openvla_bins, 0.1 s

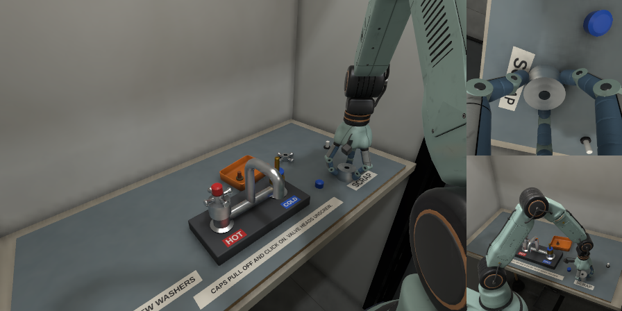R 324 42 699, 8 86 51, -47 -42 78, 45, tips 0 -30 147, 26 15 147, -26 16 147. Base. Camera 456, -8 -86 -51

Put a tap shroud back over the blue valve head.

128 127 127 128 128 128 49 128 134 124 121 124 123 135 124 122 128 128 128
